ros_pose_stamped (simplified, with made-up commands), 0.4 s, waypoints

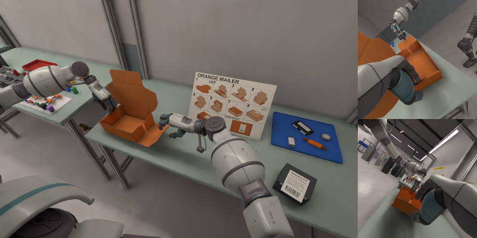R 614 -186 143, 7 62 -79, 8 78 62, 40, tips 21 28 153, 30 88 154, 5 88 154. L 680 238 99, 1 -1 -100, 11 99 -1, 27, tips 21 -33 153, 30 -81 154, 6 -81 154. Base. Camera 133 -469 772, 65 29 -71, 38 -92 -3
right_pose: {position: {x: 0.6141, y: -0.1863, z: 0.1427}, orientation: {x: 0.051, y: 0.944, z: 0.327, w: 0.018}}
right_gripper: {position: 0.0401}
right_thumb: {thumb_x: 0.0213, thumb_y: 0.0276, thumb_z: 0.1533}
right_index: {index_x: 0.0298, index_y: 0.0877, index_z: 0.1544}
right_middle: {middle_x: 0.0054, middle_y: 0.0885, middle_z: 0.1545}
left_pose: {position: {x: 0.6799, y: 0.2382, z: 0.0988}, orientation: {x: 0.056, y: 0.998, z: -0.007, w: 0.006}}
left_gripper: {position: 0.0271}
left_thumb: {thumb_x: 0.0210, thumb_y: -0.0335, thumb_z: 0.1529}
left_index: {index_x: 0.0295, index_y: -0.0810, index_z: 0.1541}
left_middle: {middle_x: 0.0055, middle_y: -0.0810, middle_z: 0.1541}
base: {forward: 0.0000, left: 0.0000, turn_left: 0.000}

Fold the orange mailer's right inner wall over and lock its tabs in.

right_pose: {position: {x: 0.6149, y: -0.1506, z: 0.1162}, orientation: {x: 0.055, y: 0.943, z: 0.327, w: 0.019}}
right_gripper: {position: 0.0404}
right_thumb: {thumb_x: 0.0215, thumb_y: 0.0278, thumb_z: 0.1534}
right_index: {index_x: 0.0302, index_y: 0.0883, index_z: 0.1546}
right_middle: {middle_x: 0.0054, middle_y: 0.0890, middle_z: 0.1545}
left_pose: {position: {x: 0.6804, y: 0.2389, z: 0.0825}, orientation: {x: 0.058, y: 0.998, z: 0.003, w: -0.002}}
left_gripper: {position: 0.0363}
left_thumb: {thumb_x: 0.0212, thumb_y: -0.0340, thumb_z: 0.1529}
left_index: {index_x: 0.0298, index_y: -0.0781, index_z: 0.1541}
left_middle: {middle_x: 0.0042, middle_y: -0.1015, middle_z: 0.1603}
base: {forward: -0.0001, left: -0.0001, turn_left: 0.000}
